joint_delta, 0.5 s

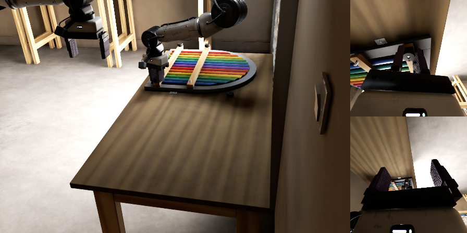R joints 65 7 -85 92 65 -92 84, 443 73 298, 0 0 -100, 0 -100 0, 94. L joints 23 41 -111 120 9 -74 -100, 83 161 56, 0 0 -100, -40 -92 0, 25. Torso joints 619. Base. Camera 1387 595 669, -83 -23 -50, -24 97 -6

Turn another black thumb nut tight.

L639438322500523524147490 B500500500
